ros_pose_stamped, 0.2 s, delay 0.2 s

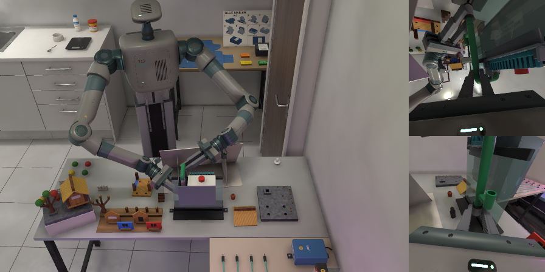R 694 24 95, 65 67 -36, 72 -70 -2, 27. L 699 31 272, 25 -92 -31, 97 26 -1, 18. Base. Camera 1949 -186 1491, -75 19 -63, 26 96 -2
right_pose: {position: {x: 0.6940, y: 0.0242, z: 0.0952}, orientation: {x: -0.761, y: -0.315, z: -0.520, w: 0.227}}
right_gripper: {position: 0.0270}
left_pose: {position: {x: 0.6993, y: 0.0306, z: 0.2722}, orientation: {x: 0.489, y: 0.644, z: -0.361, w: 0.464}}
left_gripper: {position: 0.0178}
base: {forward: 0.0000, left: 0.0000, turn_left: 0.000}

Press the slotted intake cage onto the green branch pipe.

right_pose: {position: {x: 0.6943, y: 0.0241, z: 0.1196}, orientation: {x: -0.760, y: -0.315, z: -0.523, w: 0.224}}
right_gripper: {position: 0.0171}
left_pose: {position: {x: 0.6985, y: 0.0301, z: 0.2468}, orientation: {x: 0.491, y: 0.645, z: -0.361, w: 0.462}}
left_gripper: {position: 0.0000}
base: {forward: -0.0001, left: 0.0000, turn_left: 0.000}
